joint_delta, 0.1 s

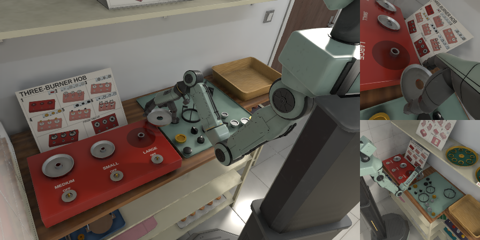R joints -20 17 110 27 -99 -37, 533 269 110, 0 -1 -100, 38 93 -1, 115, tips 26 -1 149, 30 145 140, 4 142 148, -13 52 67. Torso joints 679. Base. Camera -385 467 909, 72 -23 -65, -22 -97 9

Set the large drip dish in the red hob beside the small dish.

R437492525474505556495t499509501i500503498m501492503r500500500 B500500500
